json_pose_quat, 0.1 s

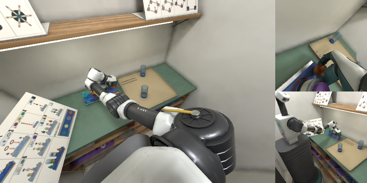R 631 -220 74, 0 0 -100, 17 -99 0, 28, tips 10 24 124, 25 65 125, 7 69 125, -10 43 56, -22 42 51. Base. Head -38 50. Camera 62 -49 669, 49 -40 -77, -62 -79 1
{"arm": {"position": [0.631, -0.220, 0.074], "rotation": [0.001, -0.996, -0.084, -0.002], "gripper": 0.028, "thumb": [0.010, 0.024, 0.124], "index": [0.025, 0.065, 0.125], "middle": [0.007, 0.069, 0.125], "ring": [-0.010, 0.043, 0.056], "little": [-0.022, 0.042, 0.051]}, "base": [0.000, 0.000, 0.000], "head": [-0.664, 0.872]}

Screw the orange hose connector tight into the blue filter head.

{"arm": {"position": [0.630, -0.222, 0.075], "rotation": [0.001, -0.997, -0.081, 0.001], "gripper": 0.036, "thumb": [0.011, 0.019, 0.124], "index": [0.024, 0.071, 0.125], "middle": [0.006, 0.075, 0.125], "little": [-0.021, 0.041, 0.051]}}
